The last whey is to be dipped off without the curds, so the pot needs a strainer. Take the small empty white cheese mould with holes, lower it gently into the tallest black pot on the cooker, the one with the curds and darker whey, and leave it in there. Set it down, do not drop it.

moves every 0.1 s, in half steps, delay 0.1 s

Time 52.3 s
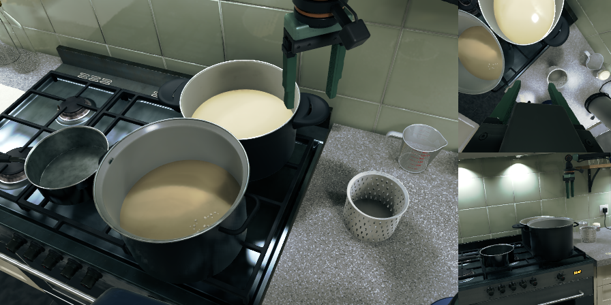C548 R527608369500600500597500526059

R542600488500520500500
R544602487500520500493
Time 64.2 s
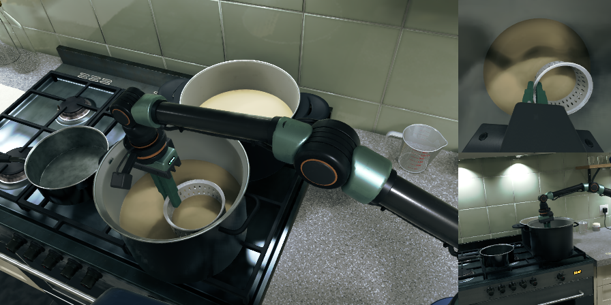C548 R463657358509599495588489455005

hold
hold
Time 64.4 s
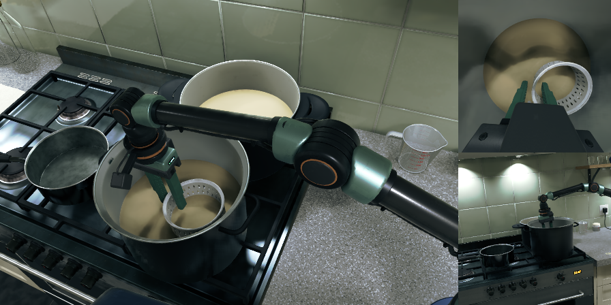C548 R463657358509599495588489455030

R499488503
R499468503
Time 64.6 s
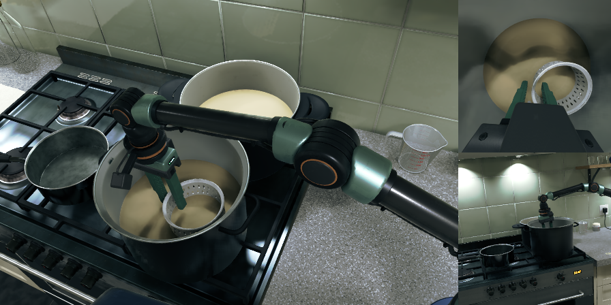C548 R463657358509599495588489455030

R502444499
R507422496500500500522
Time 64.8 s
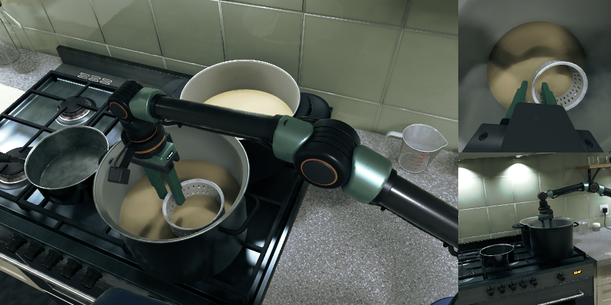C548 R463654359509599495588489455030

R515410493
R521408488500500500539
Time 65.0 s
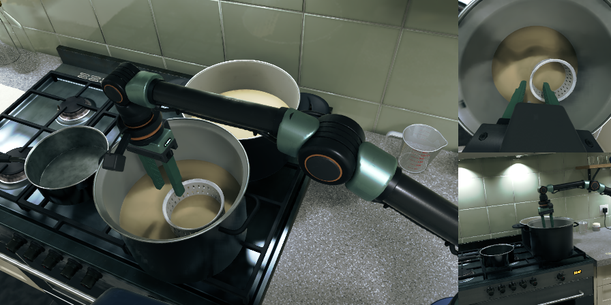C548 R464643358509599495588490455050

R530410483
R536414481499500498506
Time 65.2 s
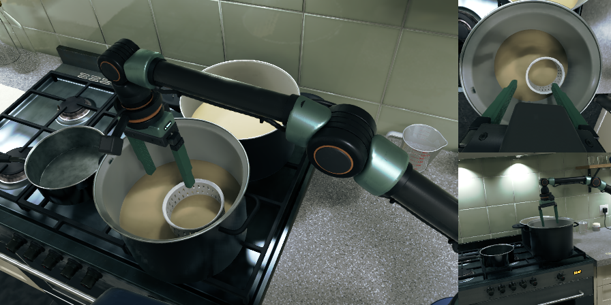C548 R466633357509599495588490455075

R534428482
R529446486
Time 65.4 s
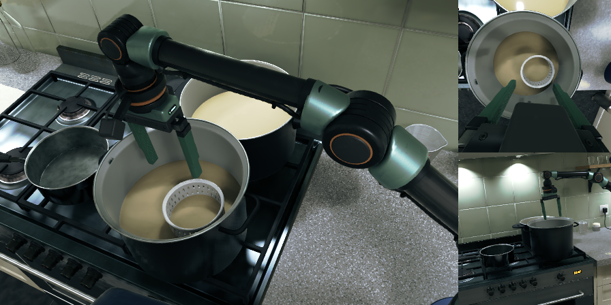C548 R470624355509599495588490455080

R520468491500500500500
R509488495
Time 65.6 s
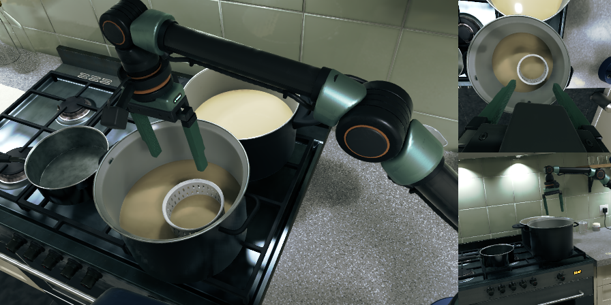C548 R473619353509599495588490455080

R502498499
hold
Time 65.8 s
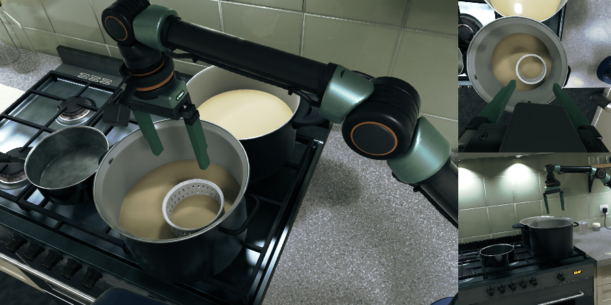C548 R474618353509599495588490455080

hold
hold
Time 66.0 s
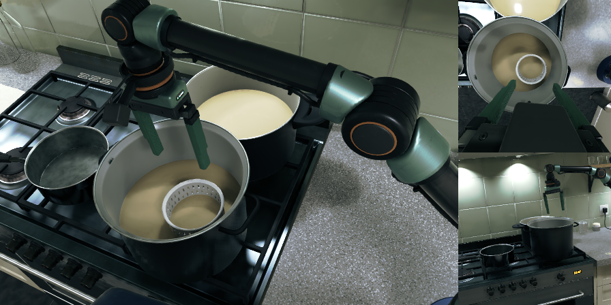C548 R474618353509599495588490455080

hold
hold
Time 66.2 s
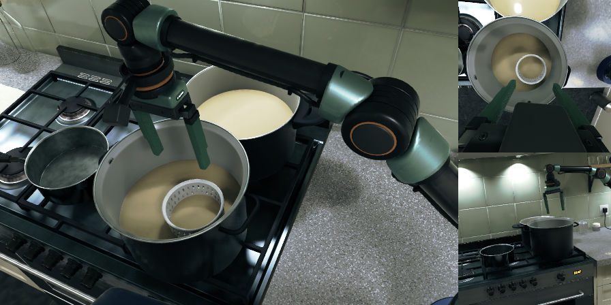C548 R474618353509599495588490455080

hold
hold
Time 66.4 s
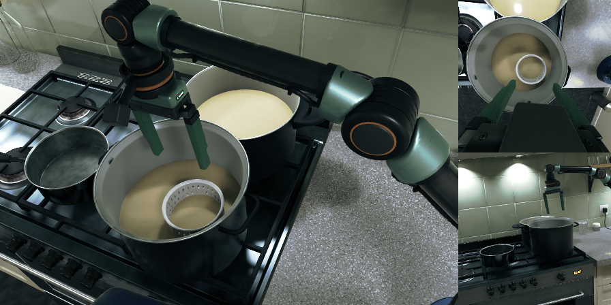C548 R474618353509599495588489455080

hold
hold
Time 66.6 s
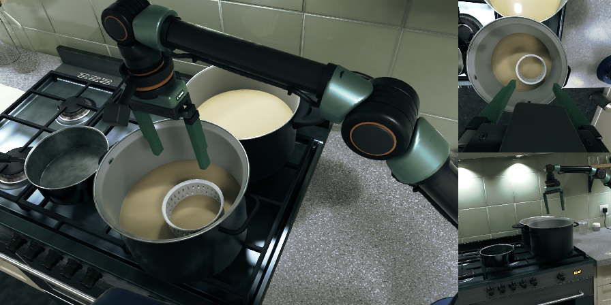C548 R474618353509599495588489455080

hold
hold
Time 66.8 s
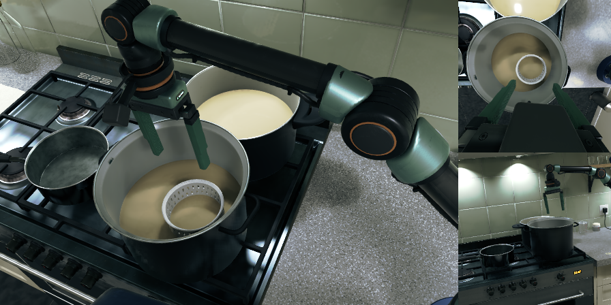C548 R474618353509599495588489455080

hold
hold
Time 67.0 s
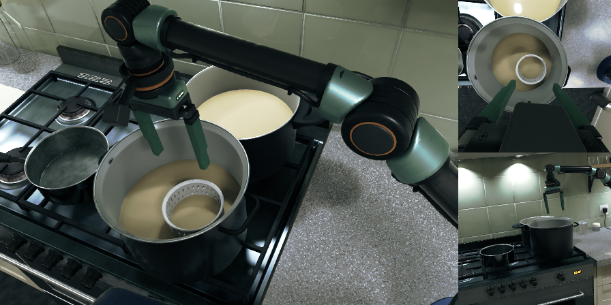C548 R474618353509599495588490455080

hold
hold
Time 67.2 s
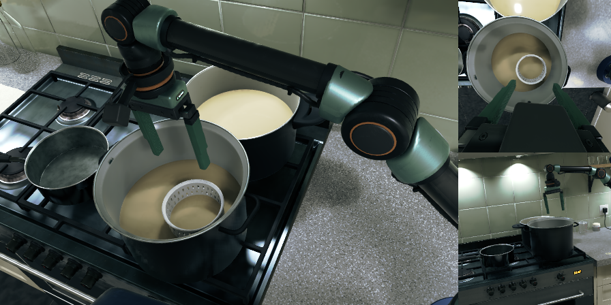C548 R474618353509599495588490455080

hold
hold
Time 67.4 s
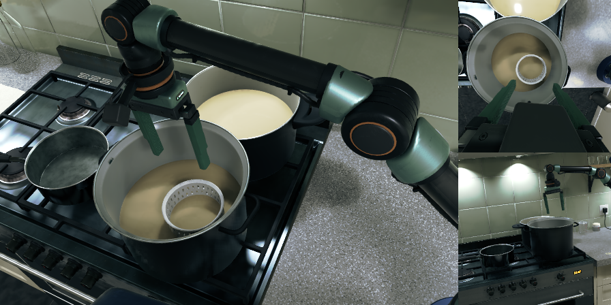C548 R474618353509599495588490455080

hold
hold
